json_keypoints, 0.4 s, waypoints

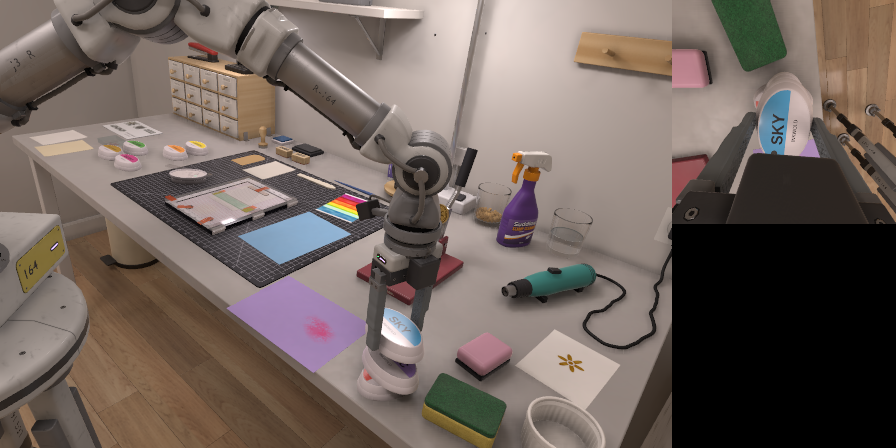R 625 -40 94, 0 0 -100, -87 -49 0, 64. Camera 499 -523 504, 6 89 -46, 100 -3 7
{"arm": {"points": [624.6, -40.2, 214.0, 661.5, -19.5, 94.1, 588.3, -60.7, 93.9]}}

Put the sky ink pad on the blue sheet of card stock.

{"arm": {"points": [576.6, 96.7, 210.3, 610.0, 115.5, 90.4, 543.8, 78.2, 90.2]}}
